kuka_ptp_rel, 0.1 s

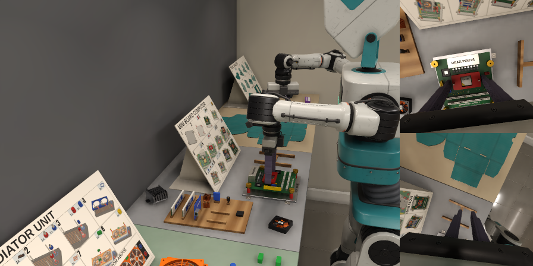R joints 98 71 -88 122 -83 97 128, 370 -310 168, 0 0 -100, -97 -23 0, 26. L joints 96 12 -108 104 92 -72 -89, 369 -1 50, 0 0 -100, -1 -100 0, 93. Torso joints 399. Base. Camera 193 1304 722, 31 -88 -36, -95 -32 -3

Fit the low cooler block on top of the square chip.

R: PTP_REL {A1 0.00, A2 -0.07, A3 -0.01, A4 -0.05, A5 0.00, A6 0.01, A7 0.02}
R: GRIP(26.0)
L: PTP_REL {A1 1.11, A2 1.31, A3 1.03, A4 0.75, A5 1.22, A6 -1.08, A7 1.48}
L: GRIP(79.6)
